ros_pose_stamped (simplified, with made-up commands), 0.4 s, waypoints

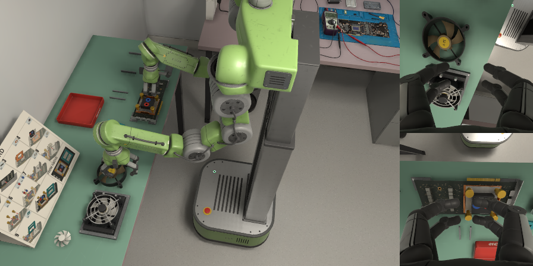R 462 -157 78, 7 0 -100, -4 100 -1, 21, tips 18 -18 131, 18 19 131, -18 18 131, -18 -18 130. L 458 298 115, 0 0 -100, -97 -24 0, 61, tips 18 38 141, 18 -38 140, -18 -39 140, -18 39 140. Base. Camera 43 892 1295, 11 -57 -82, -98 -18 0
right_pose: {position: {x: 0.4621, y: -0.1571, z: 0.0779}, orientation: {x: -0.020, y: 0.999, z: -0.003, w: 0.033}}
right_gripper: {position: 0.0206}
right_thumb: {thumb_x: 0.0181, thumb_y: -0.0180, thumb_z: 0.1305}
right_index: {index_x: 0.0184, index_y: 0.0186, index_z: 0.1308}
right_middle: {middle_x: -0.0184, middle_y: 0.0183, middle_z: 0.1307}
right_ring: {ring_x: -0.0184, ring_y: -0.0185, ring_z: 0.1305}
left_pose: {position: {x: 0.4577, y: 0.2981, z: 0.1145}, orientation: {x: 0.788, y: -0.616, z: 0.001, w: 0.001}}
left_gripper: {position: 0.0608}
left_thumb: {thumb_x: 0.0184, thumb_y: 0.0385, thumb_z: 0.1405}
left_index: {index_x: 0.0184, index_y: -0.0384, index_z: 0.1401}
left_middle: {middle_x: -0.0184, middle_y: -0.0388, middle_z: 0.1399}
left_ring: {ring_x: -0.0184, ring_y: 0.0387, ring_z: 0.1400}
base: {forward: 0.0000, left: 0.0000, turn_left: 0.000}

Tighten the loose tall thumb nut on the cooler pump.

right_pose: {position: {x: 0.4723, y: -0.1549, z: 0.0784}, orientation: {x: -0.405, y: 0.913, z: 0.013, w: 0.033}}
right_gripper: {position: 0.0209}
right_thumb: {thumb_x: 0.0181, thumb_y: -0.0181, thumb_z: 0.1305}
right_index: {index_x: 0.0184, index_y: 0.0189, index_z: 0.1309}
right_middle: {middle_x: -0.0184, middle_y: 0.0178, middle_z: 0.1304}
right_ring: {ring_x: -0.0184, ring_y: -0.0178, ring_z: 0.1304}
left_pose: {position: {x: 0.4577, y: 0.2976, z: 0.1147}, orientation: {x: 0.788, y: -0.616, z: 0.001, w: 0.001}}
left_gripper: {position: 0.0612}
left_thumb: {thumb_x: 0.0184, thumb_y: 0.0386, thumb_z: 0.1405}
left_index: {index_x: 0.0184, index_y: -0.0384, index_z: 0.1402}
left_middle: {middle_x: -0.0184, middle_y: -0.0387, middle_z: 0.1397}
left_ring: {ring_x: -0.0184, ring_y: 0.0390, ring_z: 0.1401}
base: {forward: 0.0005, left: -0.0003, turn_left: 0.000}
